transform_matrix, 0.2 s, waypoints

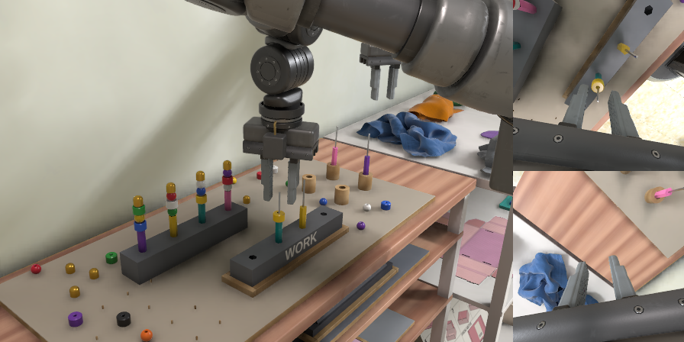R 519 -239 187, 0 0 -100, 58 81 0, 30. L 421 274 141, 0 0 -100, -93 -38 0, 29. Base. Camera -70 906 521, 60 -70 -39, -76 -65 0
right matrix: -0.814 0.581 -0.005 0.519 0.581 0.814 0.005 -0.239 0.006 0.001 -1.000 0.187; gripper: 0.030
left matrix: 0.379 -0.925 -0.001 0.421 -0.925 -0.379 -0.001 0.274 0.000 0.001 -1.000 0.141; gripper: 0.029
base: 0.000 0.000 0.000

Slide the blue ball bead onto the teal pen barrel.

right matrix: -0.814 0.581 -0.004 0.519 0.581 0.814 0.005 -0.240 0.006 0.001 -1.000 0.187
left matrix: 0.280 -0.960 -0.001 0.428 -0.960 -0.280 -0.001 0.253 0.000 0.001 -1.000 0.177
